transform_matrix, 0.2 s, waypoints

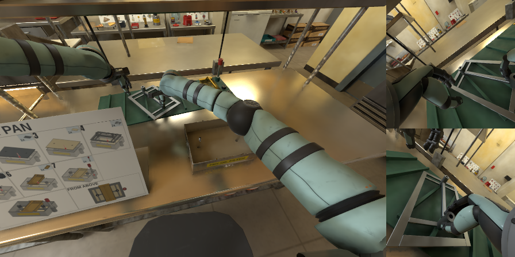R 662 114 940, 3 19 -98, 96 26 8, 14, tips 13 25 104, 20 51 105, 6 52 105. L 657 250 1022, 8 -16 -98, -97 -23 -4, 32, tips 13 -17 104, 20 -62 105, 5 -62 105. Base. Camera 140 -4 1365, 63 -5 -78, -7 -100 1
right matrix: -0.268 0.963 0.027 0.662 0.947 0.258 0.192 0.114 0.178 0.077 -0.981 0.940; gripper: 0.014; thumb: 0.013 0.025 0.104; index: 0.020 0.051 0.105; middle: 0.006 0.052 0.105
left matrix: 0.222 -0.972 0.078 0.657 -0.959 -0.232 -0.164 0.250 0.177 -0.038 -0.983 1.022; gripper: 0.032; thumb: 0.013 -0.017 0.104; index: 0.020 -0.062 0.105; middle: 0.005 -0.062 0.105
base: 0.000 0.000 0.000

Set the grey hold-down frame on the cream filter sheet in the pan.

right matrix: -0.267 0.963 0.027 0.662 0.947 0.258 0.192 0.114 0.178 0.077 -0.981 0.941; gripper: 0.000; thumb: 0.015 0.043 0.098; index: 0.018 0.042 0.102; middle: 0.005 0.044 0.102
left matrix: 0.222 -0.972 0.077 0.657 -0.959 -0.232 -0.164 0.250 0.177 -0.038 -0.983 1.022
